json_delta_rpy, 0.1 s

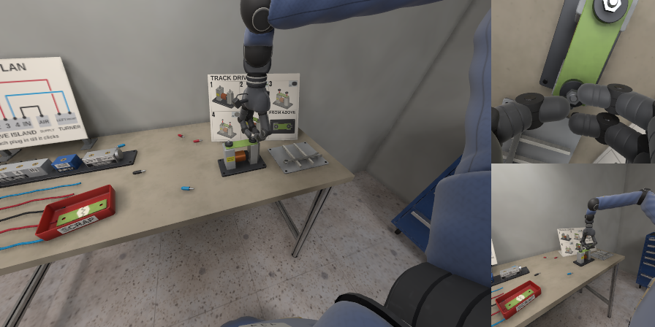R 637 -184 120, 0 0 -100, 94 34 0, 2, tips 0 -15 159, 15 13 161, -15 7 158. Base. Head -14 40. Camera 137 -26 433, 74 -18 -65, -24 -97 0

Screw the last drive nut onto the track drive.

{"arm": {"position": {"x": -0.6, "y": 0.4, "z": -0.2}, "rotation": {"roll": 0.0, "pitch": -0.2, "yaw": -4.0}, "grip": 0.00, "thumb": {"thumb_x": 0.0, "thumb_y": -3.4, "thumb_z": 2.1}, "index": {"index_x": 0.0, "index_y": 3.0, "index_z": 2.0}}}
